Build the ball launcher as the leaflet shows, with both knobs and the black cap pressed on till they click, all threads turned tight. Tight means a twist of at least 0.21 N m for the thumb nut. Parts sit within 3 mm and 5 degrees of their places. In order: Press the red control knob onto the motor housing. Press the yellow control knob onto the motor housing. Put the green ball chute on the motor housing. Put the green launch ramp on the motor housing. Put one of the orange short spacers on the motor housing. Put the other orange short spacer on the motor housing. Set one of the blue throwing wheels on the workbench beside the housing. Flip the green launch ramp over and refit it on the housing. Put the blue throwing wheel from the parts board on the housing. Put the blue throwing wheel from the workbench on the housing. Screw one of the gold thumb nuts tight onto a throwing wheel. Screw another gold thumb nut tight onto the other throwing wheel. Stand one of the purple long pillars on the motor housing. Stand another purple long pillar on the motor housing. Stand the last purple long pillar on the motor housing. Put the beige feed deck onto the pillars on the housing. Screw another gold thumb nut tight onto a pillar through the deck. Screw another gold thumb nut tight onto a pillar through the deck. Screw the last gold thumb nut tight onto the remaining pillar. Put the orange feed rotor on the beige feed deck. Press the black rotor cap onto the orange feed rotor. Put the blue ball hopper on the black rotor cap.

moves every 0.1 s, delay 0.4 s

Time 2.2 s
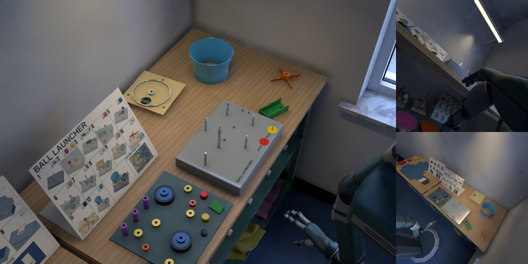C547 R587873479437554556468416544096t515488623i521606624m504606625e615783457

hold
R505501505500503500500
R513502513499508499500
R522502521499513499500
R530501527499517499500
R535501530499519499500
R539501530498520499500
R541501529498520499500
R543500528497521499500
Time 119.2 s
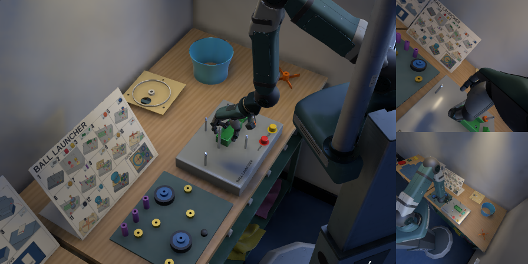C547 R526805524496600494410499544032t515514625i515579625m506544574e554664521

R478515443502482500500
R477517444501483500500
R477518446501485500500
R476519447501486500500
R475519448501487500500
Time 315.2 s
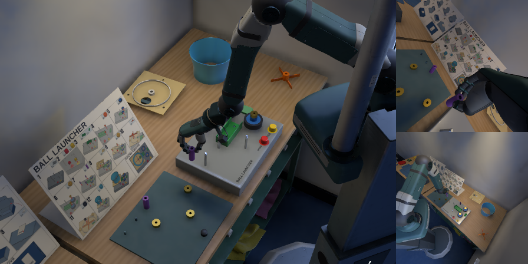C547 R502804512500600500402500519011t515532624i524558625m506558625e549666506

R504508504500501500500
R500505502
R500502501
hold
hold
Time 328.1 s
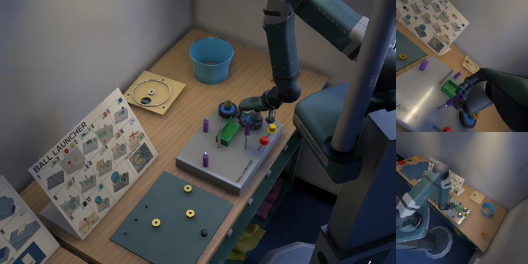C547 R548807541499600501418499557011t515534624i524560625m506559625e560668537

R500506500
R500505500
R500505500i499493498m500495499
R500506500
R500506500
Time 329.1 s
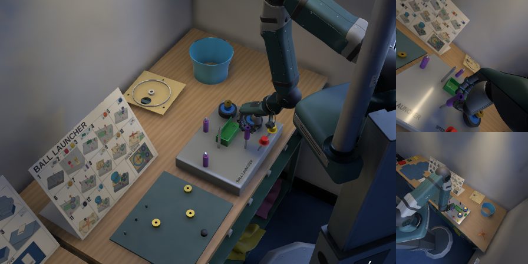C547 R548812541498600501419498558011t515534624i524560625m506559625e558674538

hold
hold
R500501500
R501504500
R500506500
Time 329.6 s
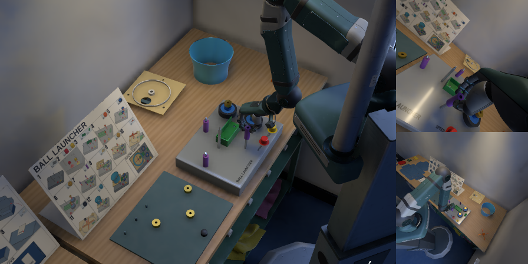C547 R548812541498600501419498558011t515534624i524560625m506559625e558674538

R500506500
R500506500
R500506500
R500506500
R500506499
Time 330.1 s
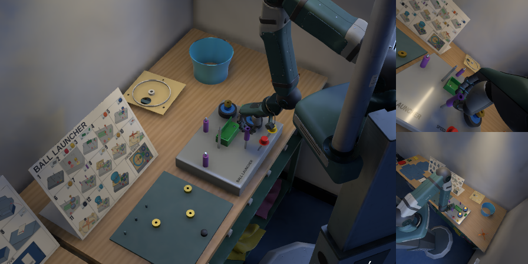C547 R548813541498600501419498558011t515534624i524560625m506559625e558675539

R500506499
R500506500
R500506500
R500506500
R500505500
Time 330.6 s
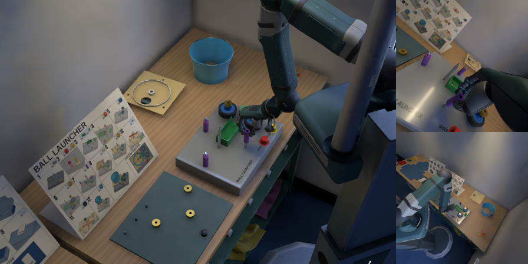C547 R548816541498600500419498558011t515534624i524560625m506559625e557679539

R501505500
R501506500
R500506500
R500506500t501511497i498492497m501495497
R500506500
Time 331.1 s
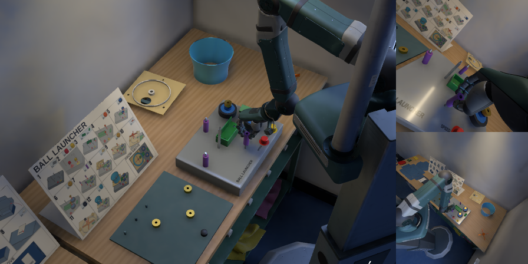C547 R548819541498600501419498558011t515534624i524560625m506559625e556682540

R500506499
R500506500
R500506500
R500506500
R500506499
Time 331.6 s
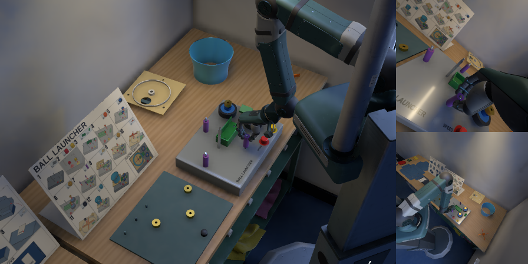C547 R548823541498600501419498558011t514533624i523559625m507559625e555685541

R500506500
R500504500
hold
hold
R500500500t503512497i499494498
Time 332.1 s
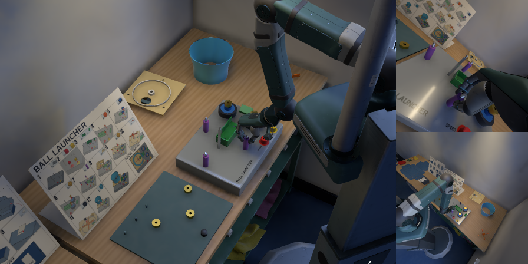C547 R548826541498600500419498558011t514533624i523559625m507559625e554689541

hold
hold
hold
R500500500
hold
hold
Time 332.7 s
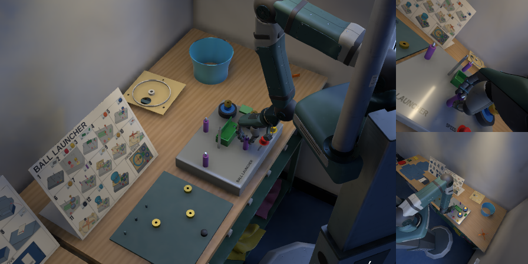C547 R548826541498600501419498558011t515533624i524559625m507559625e554689541

hold
Rm499495498
R500501500t501506498i499497499m500498499
R501502500t500499500i500501500m500501500
R501503500t500497500i500502500m501503500
Rt500495500i500504500m500504500
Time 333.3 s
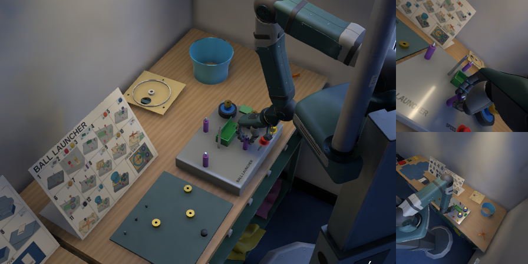C547 R548826541498600500419498558011t515533624i524559625m507559625e554689541

Rt500491500i500509500m500510500
Ri500510500m500510500
Rt500495500i500506500m500506500
hold
R499494500
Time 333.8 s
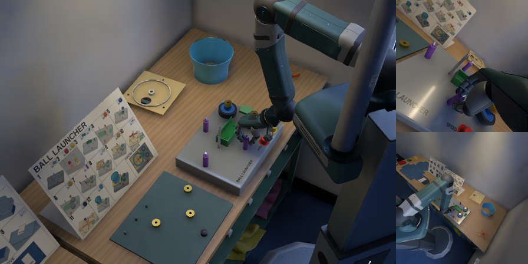C547 R548827541498600500419498558019t515529624i524563625m507563625e554690541

R499486501
R499474503
R498465506500501500500
R496456509500502500500
R496450511
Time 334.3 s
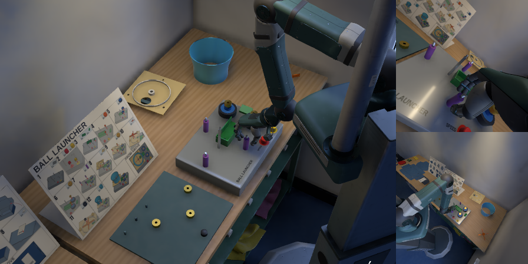C547 R548825541498600501419498558033t515523624i524571625m507571625e554689541

R496446511500502499500
R496446511
R496446512500502499500
R495446512
R495446512499502499500
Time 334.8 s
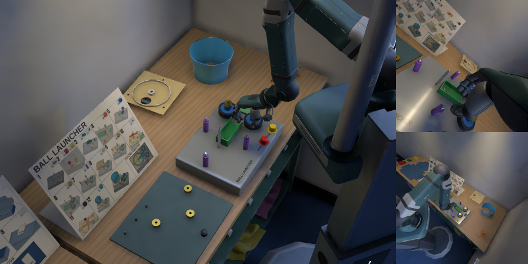C547 R546804545498600501420498560033t515523624i524571625m507571625e561668538

R495445512
R496445512500502499500
R496446512
R496449512500501499500
R495453511500501499500
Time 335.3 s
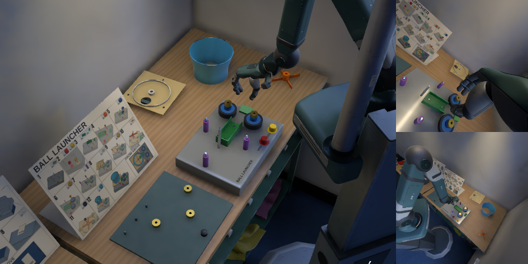C547 R544777551499600500422499563033t515523624i524571625m507571625e580640526

R496462509
R497471508500501500500
R498482506
R499492503500501500500
hold
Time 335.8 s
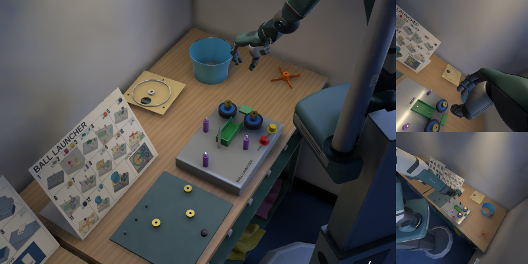C547 R541751556500600500423500564033t515523624i524571625m507571625e602625510

hold
R500501500500500500500
hold
Rt500499500i499502501m499499500
Rt500491502i498511503m499489494
Rt500478502i496520502m498476476
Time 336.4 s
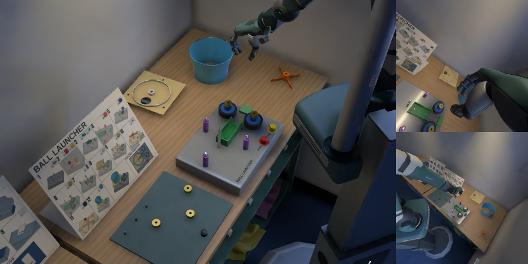C547 R541744558500600500424500565033t515523624i524571625m507571625e607623506

Rt501473500i494528498m499475463
Rt501475497i495523496m499487463
Rt500484497i496515497m500496478
Ri497506498m501500488
Rm501499494
Rm501500495
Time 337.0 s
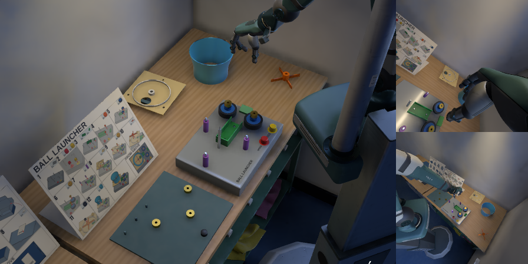C547 R541745558500600500424500565051t515504626i520591627m505547601e607623506

B495500500
B485500500
B476500500
R502498496 B477500501
B488500500
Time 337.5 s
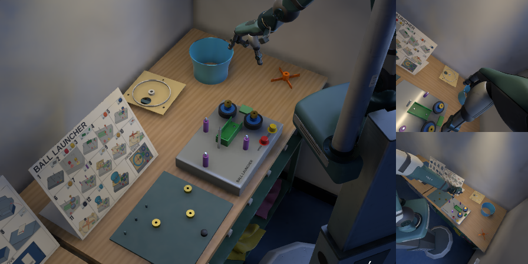C547 R541745558500600500424500565070t515488623i515603625m506543575e607623506

B497500494
B501500484
B501500472
B500500461
R502499498 B499500451
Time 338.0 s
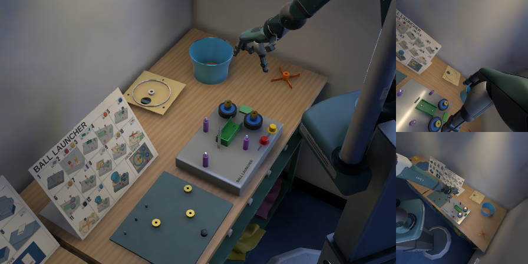C547 R544744548500600501424499565071t515488623i515603625m506544574e610623498

B500500442
B500500434
R500500502 B500500427
B500500421
B500500418
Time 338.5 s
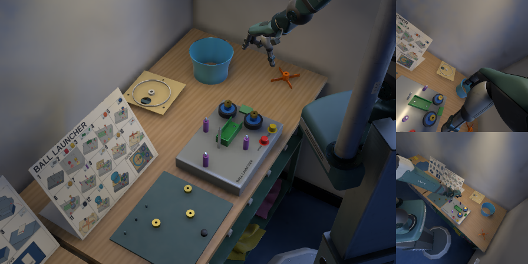C547 R553744558500600500431500573071t515488623i515603625m506544574e613623500

B500500416
B500500415
B500500415
R501500499 B500500417
B500500422
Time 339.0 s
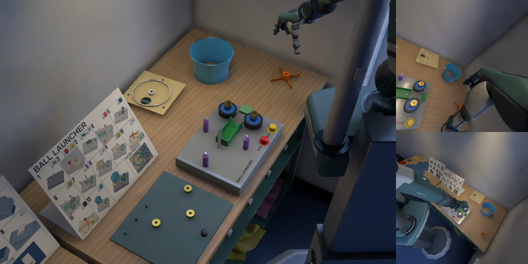C547 R578744576500600500452500588071t515488623i515603625m506544574e621623504

B500500428
B500500434
B500500442
B500500451
R500500500 B500500461
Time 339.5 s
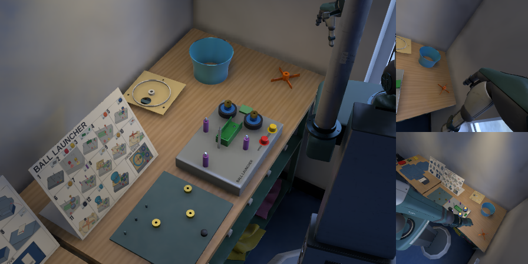C547 R611745587500600500480500598071t515488623i515603625m506544574e631623505

B500500472
B500500483
R499500500 B503500493
B513500499
B528500501
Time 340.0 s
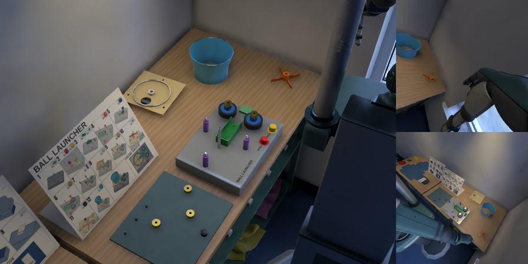C547 R634745589500600500500500600071t515488623i515603625m506544574e638623505

B543500500
B551500500
B551500500
B542500500
B526500500
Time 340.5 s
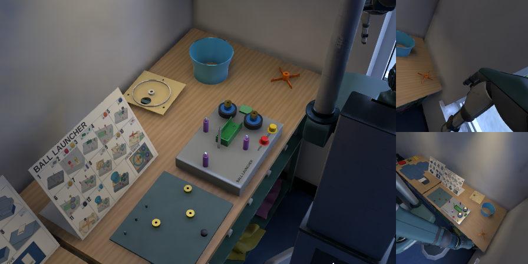C547 R639744592500600501502499600071t515488623i515603625m506544574e642623509

B510500501
B501500505
B499500512
B499500520
B499500527
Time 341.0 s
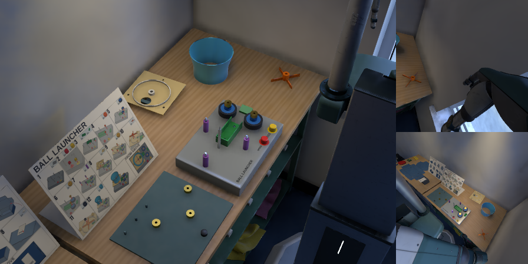C547 R651745613500600500503500600071t515488623i515603625m506544574e652623528

R500500500 B500500533
R499499499 B500500539
B500500546
B500500552
R499500500 B500500558
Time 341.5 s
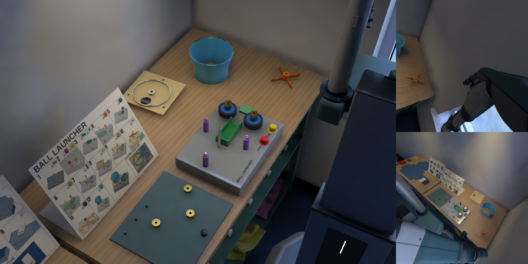C547 R645745612500600500498500600071t515488623i515603625m506544574e651623528

B500500562
B500500567
B500500572
B500500576
B500500580
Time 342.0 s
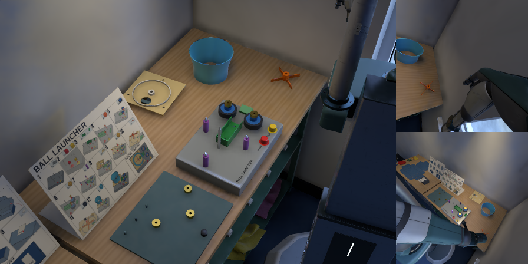C547 R625745611500600500481500598071t515488623i515603625m506544574e645623529

B500500583
B500500586
B500500587
B500500589
B500500591
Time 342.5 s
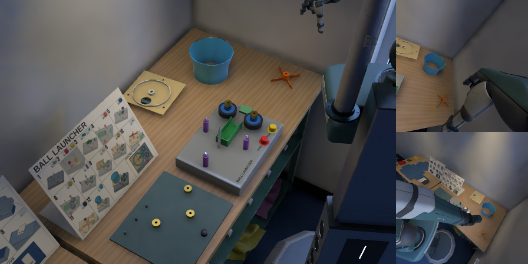C547 R596745602500600500457500590071t515488623i515603625m506544574e636623528

R500500499 B500500591
B500500590
B500500591
B500500590
B500500587
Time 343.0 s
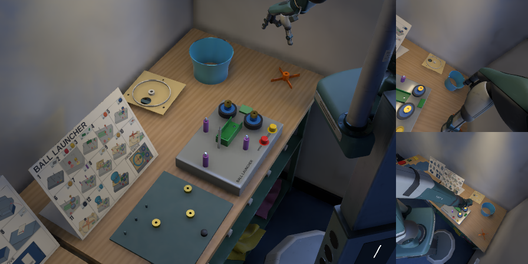C547 R565745582500600500431500572071t515488623i515603625m506544574e626623524

B500500585
B500500582
B500500579
B500500576
B500500571
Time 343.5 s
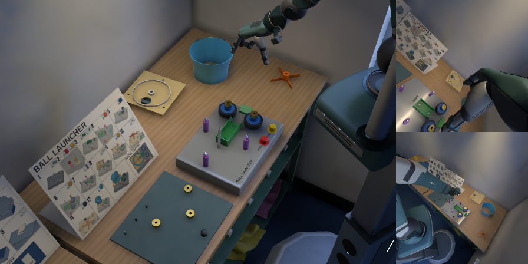C547 R542745552500600500412500547071t515488623i515603625m506544574e618623517

B500500566
B500500561
B500500555
B500500550
R500500501 B500500544
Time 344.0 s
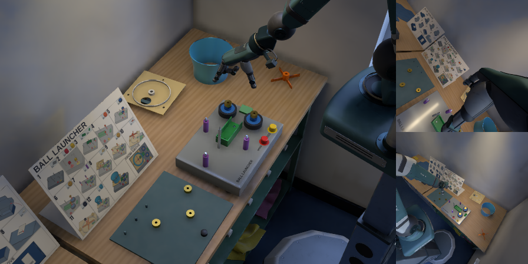C547 R530745522500600500402500521071t515488623i515603625m506544574e613623509

B500500538
B500500531
B500500525
B500500518
R500500501 B500500510
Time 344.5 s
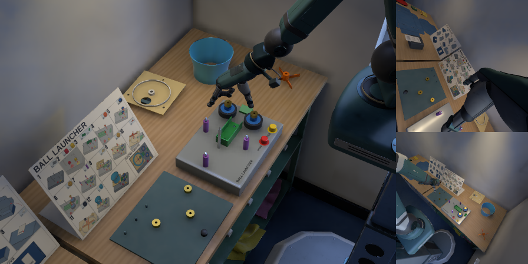C547 R527745500500600500400500502071t515488623i515603625m506544574e611623502

B502500504
B512500500
B526500499
B536500499
B535500500
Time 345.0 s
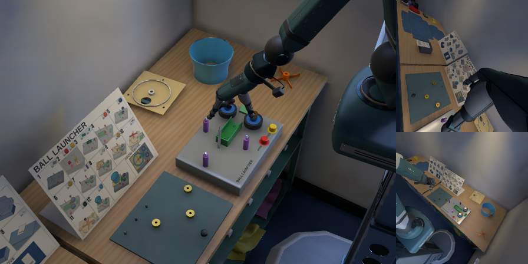C547 R527745490500600500400500494071t515488623i515603625m506544574e610623500

R499500500 B523500500
hold
hold
hold
hold
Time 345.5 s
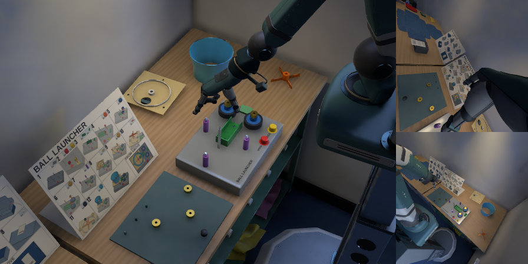C547 R515745496500600500400500494071t515488623i515603625m506544574e599623505

hold
hold
hold
hold
hold
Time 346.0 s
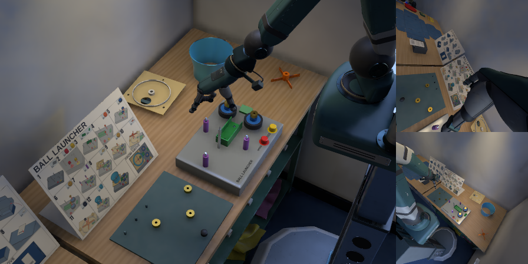C547 R514744496500600500400500494071t515488623i515603625m506544574e598623506

hold
hold
hold
hold
hold
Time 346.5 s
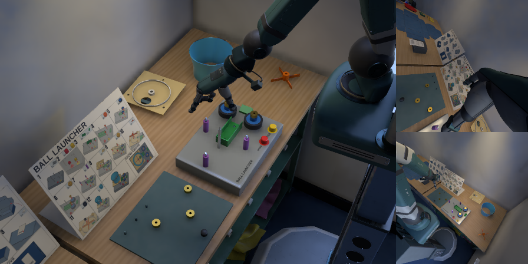C547 R514745497500600500400500494071t515488623i515603625m506544574e597623506

hold
hold
hold
hold
hold
